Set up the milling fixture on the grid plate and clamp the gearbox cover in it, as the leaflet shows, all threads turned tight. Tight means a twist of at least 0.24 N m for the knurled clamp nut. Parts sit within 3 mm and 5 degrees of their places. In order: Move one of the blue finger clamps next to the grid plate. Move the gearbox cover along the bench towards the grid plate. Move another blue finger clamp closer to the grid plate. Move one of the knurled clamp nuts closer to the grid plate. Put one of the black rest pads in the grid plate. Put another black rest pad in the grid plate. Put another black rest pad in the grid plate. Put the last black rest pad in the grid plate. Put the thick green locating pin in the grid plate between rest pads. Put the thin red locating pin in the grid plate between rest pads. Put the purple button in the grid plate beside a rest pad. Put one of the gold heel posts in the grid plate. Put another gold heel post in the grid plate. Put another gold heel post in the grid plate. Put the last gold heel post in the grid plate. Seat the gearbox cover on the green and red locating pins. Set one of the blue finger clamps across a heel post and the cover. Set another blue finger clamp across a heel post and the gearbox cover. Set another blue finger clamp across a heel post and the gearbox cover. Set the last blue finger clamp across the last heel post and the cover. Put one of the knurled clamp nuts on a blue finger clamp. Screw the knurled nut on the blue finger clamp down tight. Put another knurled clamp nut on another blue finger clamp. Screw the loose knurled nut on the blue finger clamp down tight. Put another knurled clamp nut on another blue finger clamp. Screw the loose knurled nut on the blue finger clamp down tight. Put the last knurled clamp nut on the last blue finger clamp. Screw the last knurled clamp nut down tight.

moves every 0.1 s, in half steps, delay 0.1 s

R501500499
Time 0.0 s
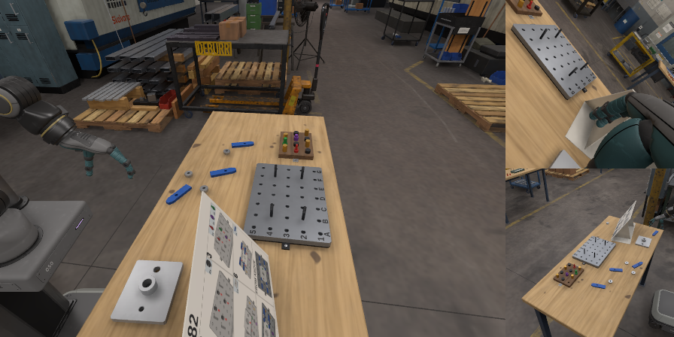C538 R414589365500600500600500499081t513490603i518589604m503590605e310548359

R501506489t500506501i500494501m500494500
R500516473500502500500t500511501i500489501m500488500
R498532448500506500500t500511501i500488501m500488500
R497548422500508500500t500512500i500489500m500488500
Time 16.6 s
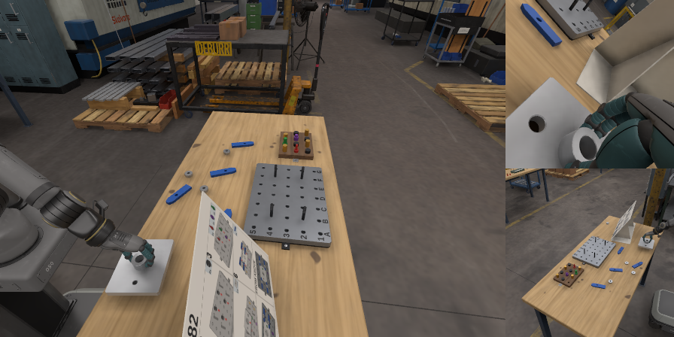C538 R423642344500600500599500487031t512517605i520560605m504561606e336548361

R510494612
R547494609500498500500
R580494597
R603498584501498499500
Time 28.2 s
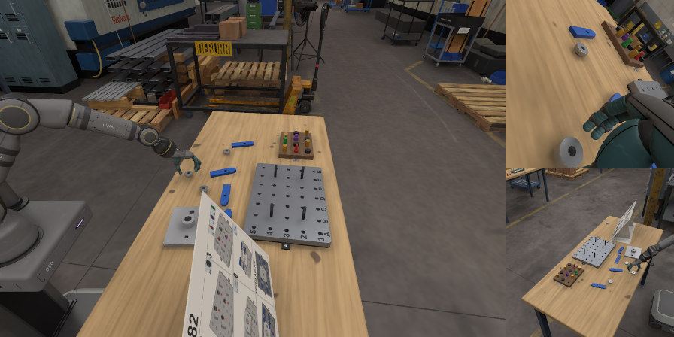C538 R434649443500600500593500538046t512510605i517569606m503569605e353565393

R499522501
R500516500
hold
hold
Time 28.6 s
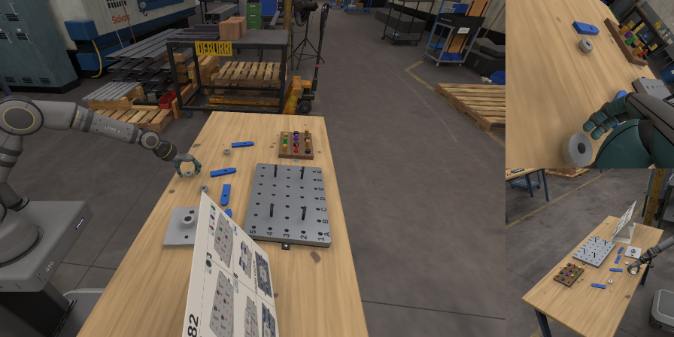C538 R434653443500600500593500538046t512510605i517569606m503569605e353566395

Rt500503500i500497500m500498501
Rt500505500i500495500m500495501
Rt500505500m500495500
Rt500505500i500495500m500494500
Rt500504500i500494500m500494500
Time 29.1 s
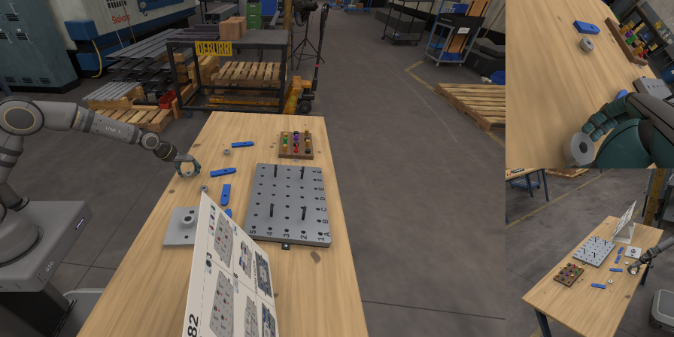C538 R434653443500600500593500538038t513514605i517565606m503565606e353566395

Rt500504500i500494500m500495500
Rt500504500i500494500m500494500
Rt500505500m500494500
Rt500500499i500499500m500494500
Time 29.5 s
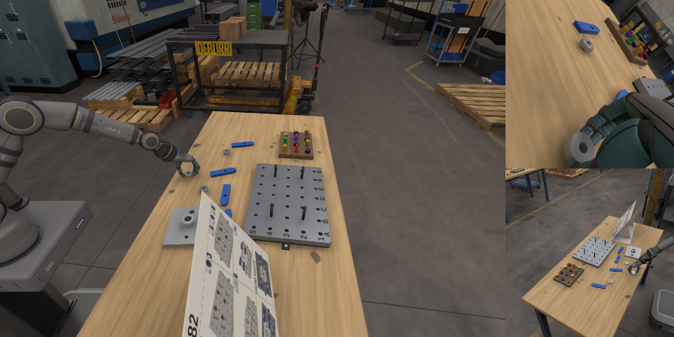C538 R434653443500600500593500538028t513518605i517559606m503558606e353566395

Rt500503499i500496499m500499499
Rt501508498i500494498m500499498
Rt501513498i500492498m500499499
R501496499m500498499
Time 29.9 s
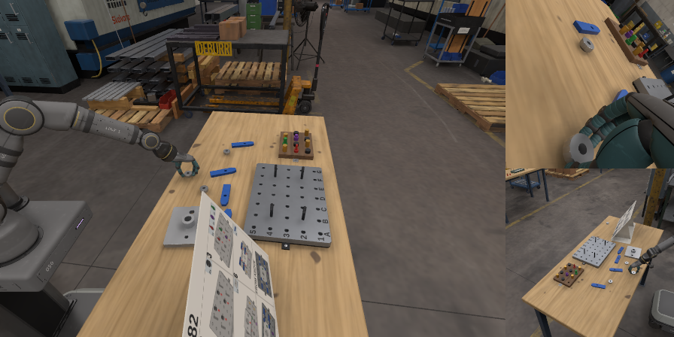C538 R434653443500600500593500538027t513517604i517557606m503556605e353566395

R507482496500502500500
R519466491500506500500m500497499
R549460480500512500500i500492498
R581464467500516500500
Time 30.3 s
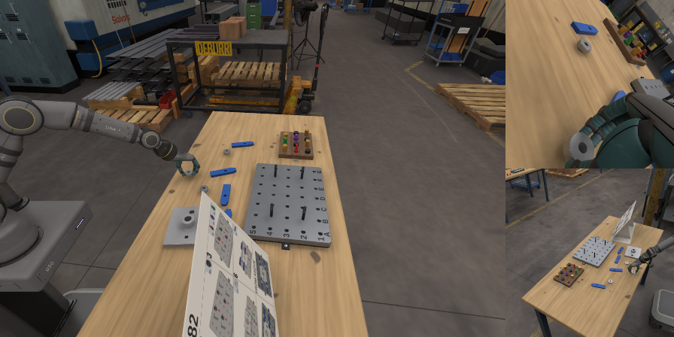C538 R435651443500600500593500537025t513519605i518557606m503556605e353566394

R610480457500520500500i500491498
R620492454500520500500i499491498
R613510457500520500500
R594522464500518500500
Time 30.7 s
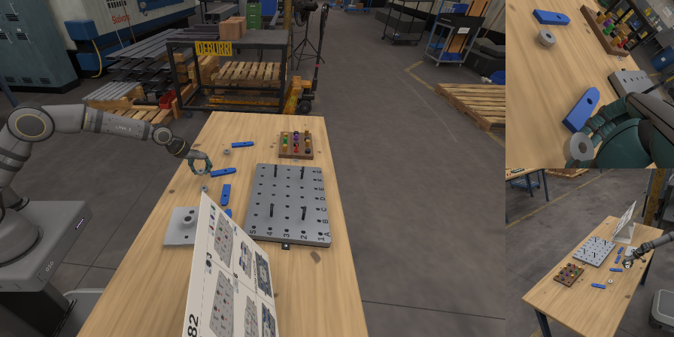C538 R450647437500600500596500527025t513519605i518557606m503556605e361571393

R564532475
R536534483501508499500
R515524492
R504512496
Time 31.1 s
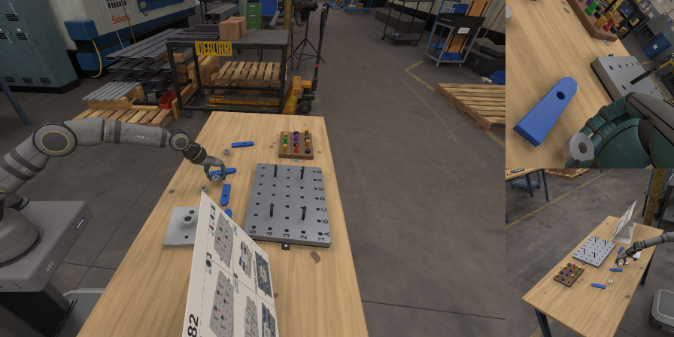C538 R463652432499600500598501519025t513519605i518557606m503556605e370583394

hold
hold
Rt500509498i500493498
Rt500503500i500498500m500499500
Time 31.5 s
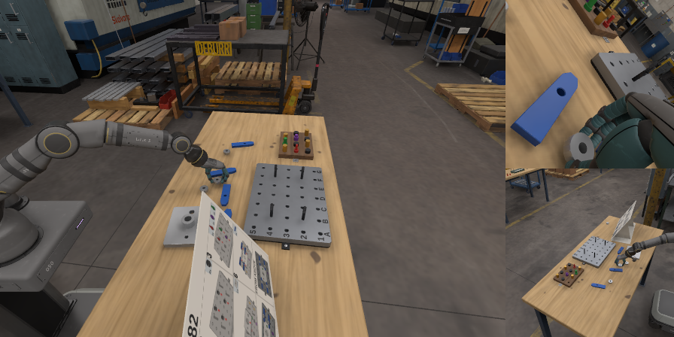C538 R464653432500600500598500518025t513519605i518557606m503556605e370583394

Rt500499500i500501500m500501500
Rt500499500i500502500m500502500
Rt500498500i500502500m500502500
Rt500498500i500502500m500503500
Rt500495500i500507500m500507500
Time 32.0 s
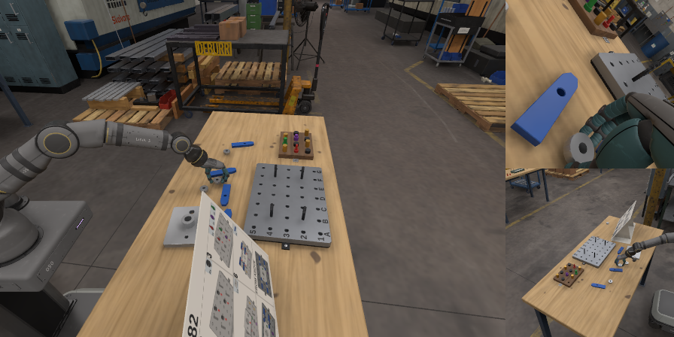C538 R464653432500600500598500518030t512516605i518559606m503558605e370583394

Rt500492500i500510500m500510500
Rt500495500
Ri500504500
hold
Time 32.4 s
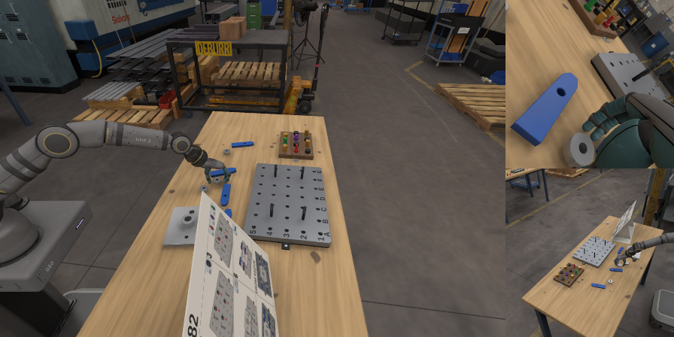C538 R464653432500600500598500518046t512510605i518569606m503568605e370583394

hold
R500496497
R499482496
R495462491500502500500
R480440472500504500500
R463426450500506500500
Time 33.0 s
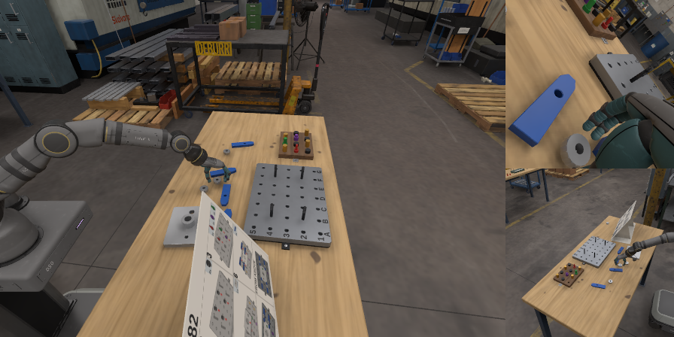C538 R463649432500600500598500518046t512510605i518569606m503568605e368580393

R446420428500506500500
R435418416500508500500
R428422409499508501500
R427424404500508503500
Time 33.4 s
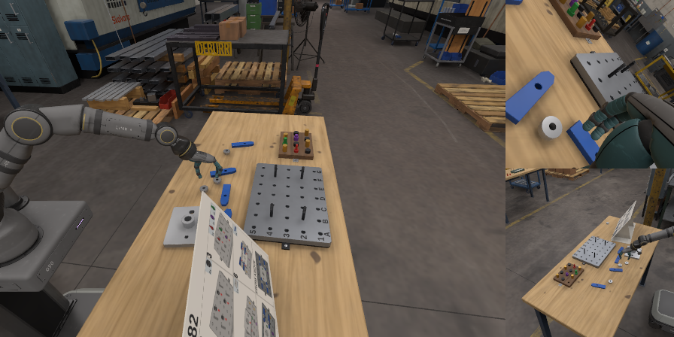C538 R456638422501600500599499515046t512510605i518569606m503568605e361567388

R425426403500508503500
R425428403499508501500
R425430403499508501500
R424430401499508501500
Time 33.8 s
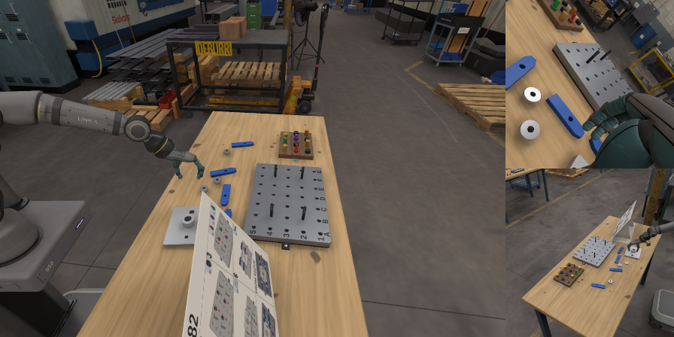C538 R444626406500600500600500510046t512510605i518569606m503568605e347555378

R426430400501508501500
R426430400500508500500
R426430400499508501500
R426432400499510501500
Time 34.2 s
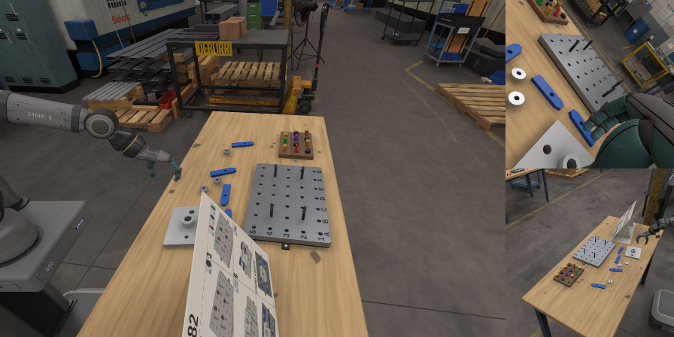C538 R432614390501600501600499505046t512510605i518569606m503568605e332548365

R427438402
R431448409499508501500
R443470425499506501500
R459490446
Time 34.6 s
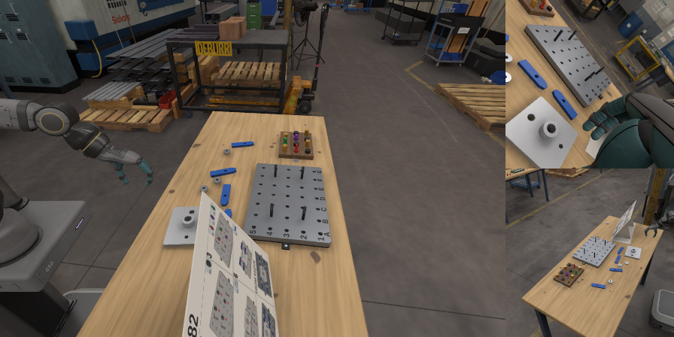C538 R419604374501600500600499501046t512510605i518569606m503568605e317547353

R479502468
R492502485500502503500
hold
hold
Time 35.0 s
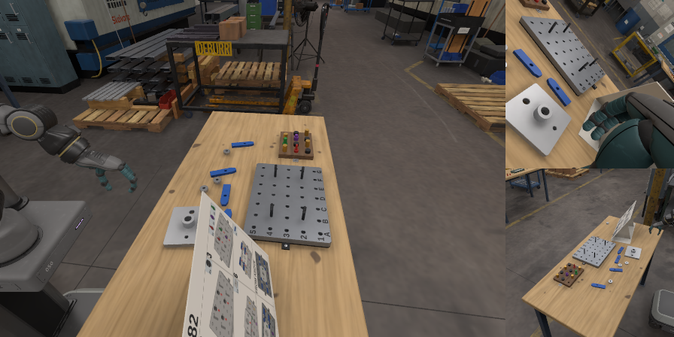C538 R414603368500600500600500499046t512510605i518569606m503568605e311549350

R501500499500500500500
hold
hold
B500501500
B499505499
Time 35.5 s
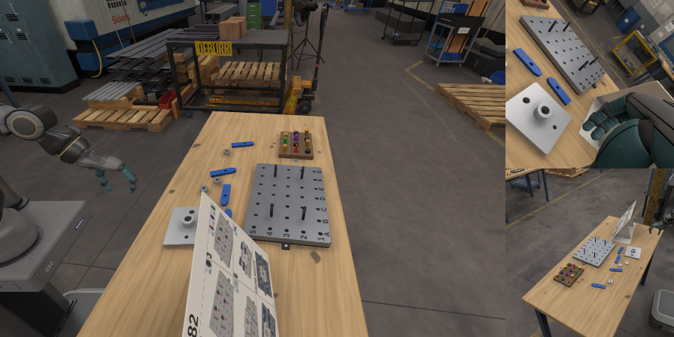C538 R414603367500600500600500499046t512510605i518569606m503568605e311549350

B499510498
B498515497
B498521496
B497526495
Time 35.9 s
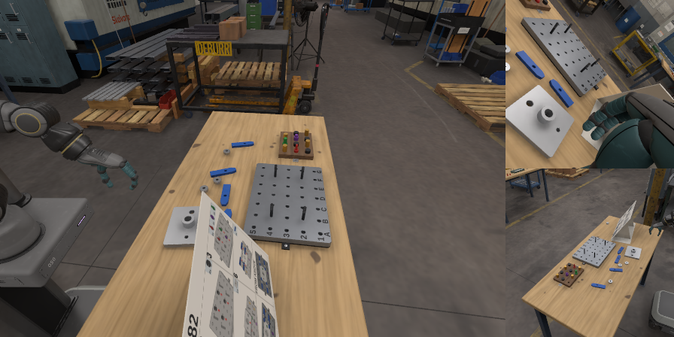C538 R413603371500600500600500498046t512510605i518569606m503568605e311549353

B497531494
B496536494
B495541493
B495545492
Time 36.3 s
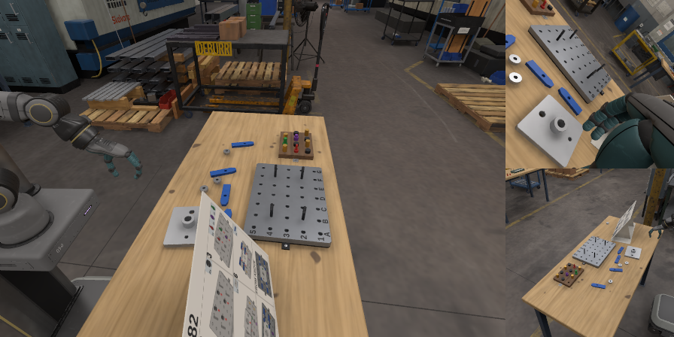C538 R412603385500600500600500496046t512510605i518569606m503568605e309549370

B495549490
B494553490
B494557489
B494560489
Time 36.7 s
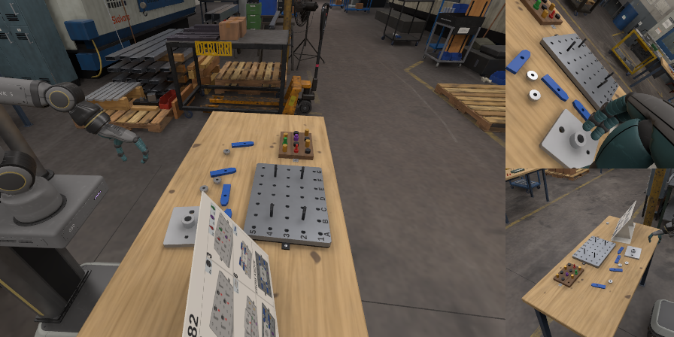C538 R411603402500600500600500493046t512510605i518569606m503568605e308549386

B493564488
B493567488
B493569487
B493571487
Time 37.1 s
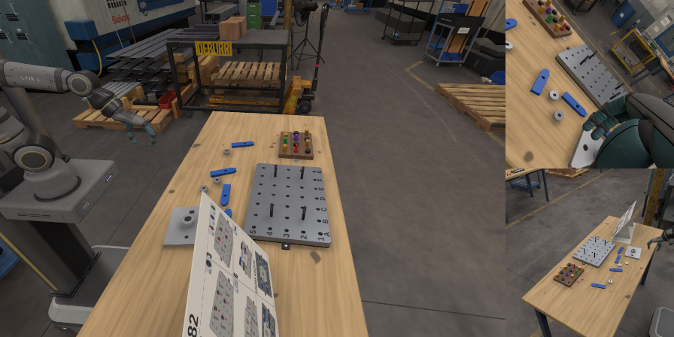C538 R410603429500600500599500489046t512510605i518569606m503568605e306549420

B492573486
B492575486
B492575486
R501500499 B492576486
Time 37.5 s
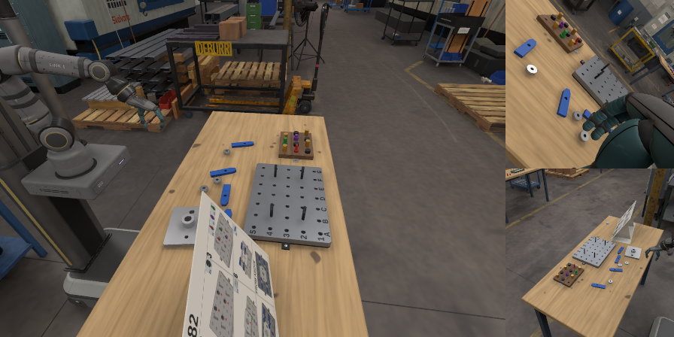C538 R410603452500600500599500486046t512510605i518569606m503568605e306549444

B492576485
B492577485
B492576486
B492575486
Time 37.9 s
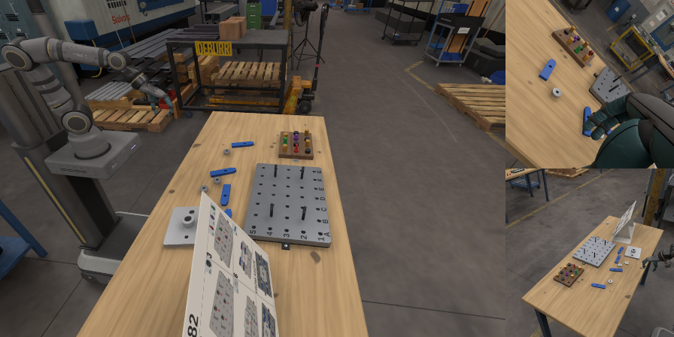C538 R411603480500600500598500482046t512510605i518569606m503568605e307549476

B492574486
B493573487
B493570487
B493568487
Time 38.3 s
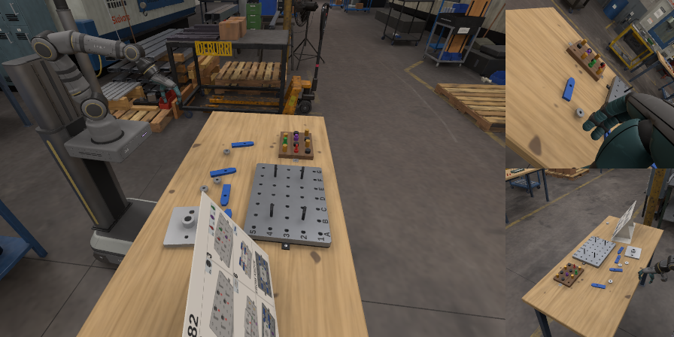C538 R413603507500600500598500478046t512510605i518569606m503568605e309549507

B493565488
B493562489
B493559489
B494556489
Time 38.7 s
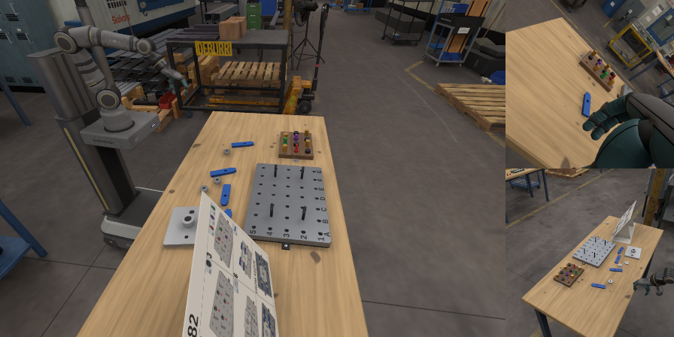C538 R416603533500600500597500474046t512510605i518569606m503568605e312549541

B495552490
B495547491
B495543492
B496539493
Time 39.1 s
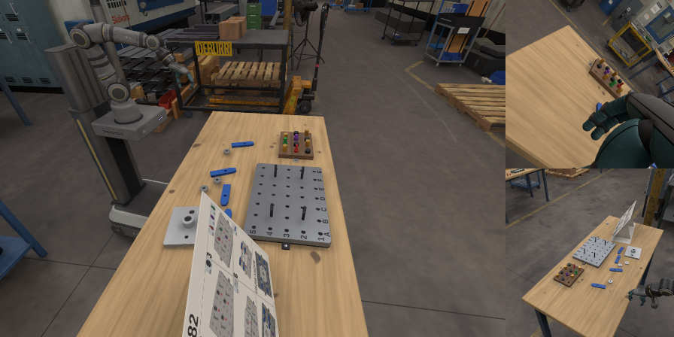C538 R419603549500600500596500472046t512510605i518569606m503568605e315549557

B496534494
B497528495
B497523495
B498519496
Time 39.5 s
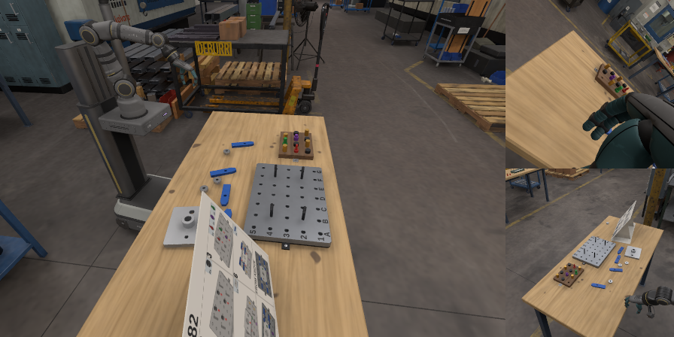C538 R421603561500600500595500470046t512510605i518569606m503568605e318549574

B498514497
B499508499
B500503499
B500504497
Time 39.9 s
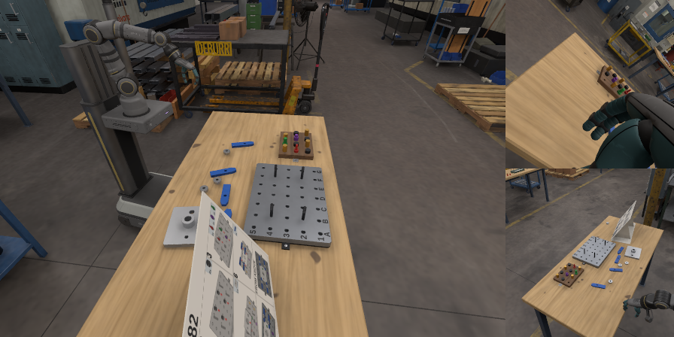C538 R422603565500600500595500469046t512510605i518569606m503568605e318549578

B499509492
B499516486
B498523480
B498530475
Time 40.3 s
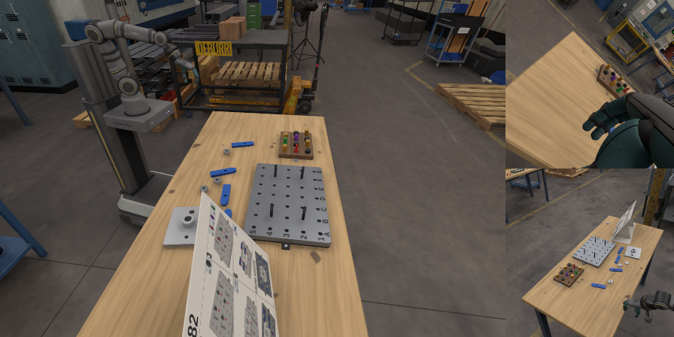C538 R422603566500600500594500466046t512510605i518569606m503568605e319549584

B497535470
B498541466
B497546461
B497551457
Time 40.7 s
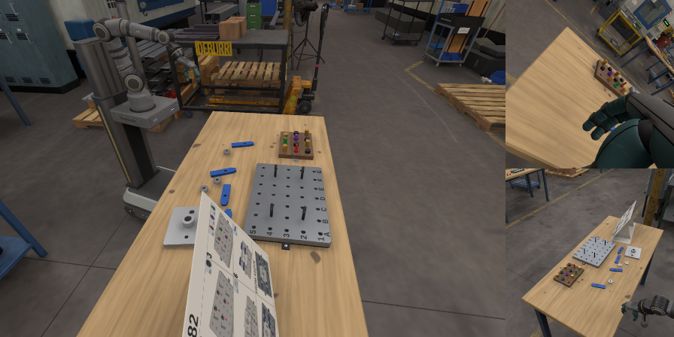C538 R423603571500600500591500458046t512510605i518569606m503568605e322549595

B497555453
B498560449
B497564445
B497567443
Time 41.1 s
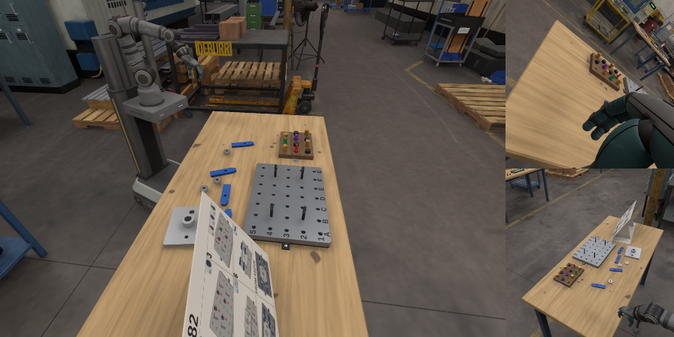C538 R427603581500600500583500444046t512510605i518569606m503568605e332549623

B497570441
B498572439
B497574437
B497575436
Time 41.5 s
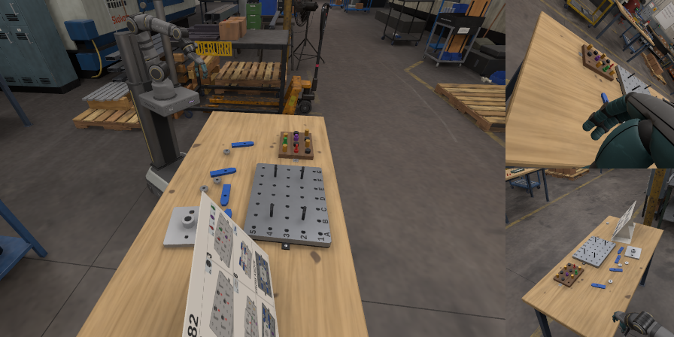C538 R432603589500600500573500432046t512510605i518569606m503568605e342549642

B497575436
B498575436
B498575436
B497574437
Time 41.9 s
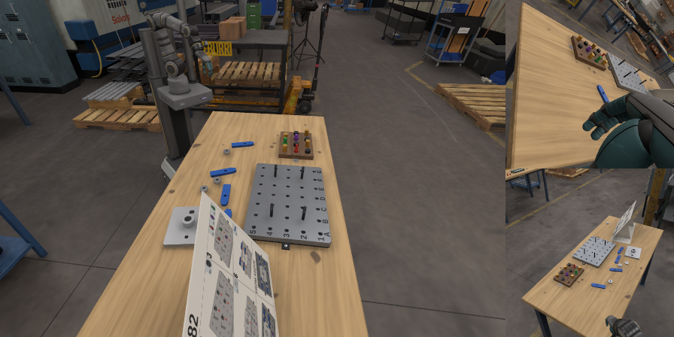C538 R439603598500600500559500419046t512510605i518569606m503568605e361549666

B497572438
B497570440
B497568443
B497564446
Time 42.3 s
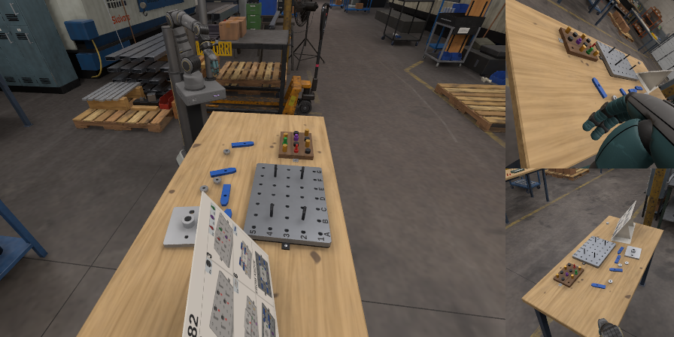C538 R449603605500600500541500409046t512510605i518569606m503568605e389549690

B498560448
B498556452
B497552456
B497547460
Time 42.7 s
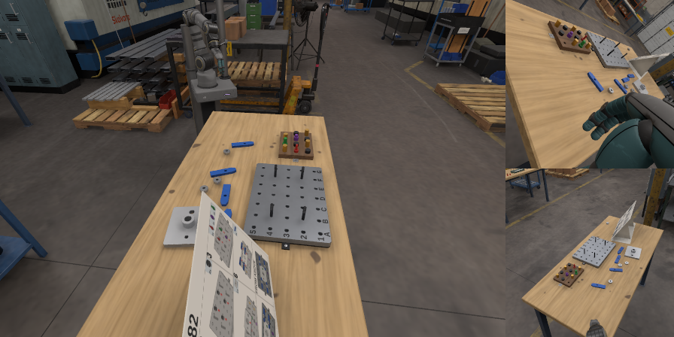C538 R457603609500600500528500404046t512510605i518569606m503568605e410549702

B497542464
B498536469
B498530475
B498524480
